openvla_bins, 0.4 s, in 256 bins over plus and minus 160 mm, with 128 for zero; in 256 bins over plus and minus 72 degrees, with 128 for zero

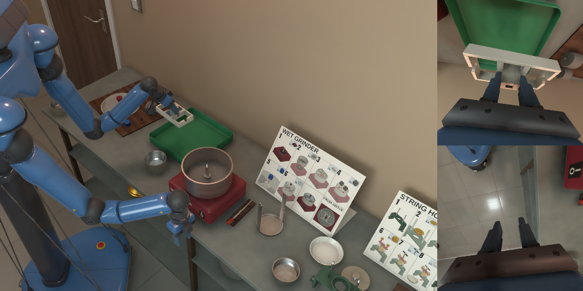R -135 347 1603, 0 72 69, 70 -49 52, 36. L -215 -174 2012, 36 38 85, -69 -50 52, 37. Base. Camera 2278, 0 -72 -69

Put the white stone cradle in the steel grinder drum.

128 128 128 128 128 128 99 161 166 69 128 127 127 2 128 128 128
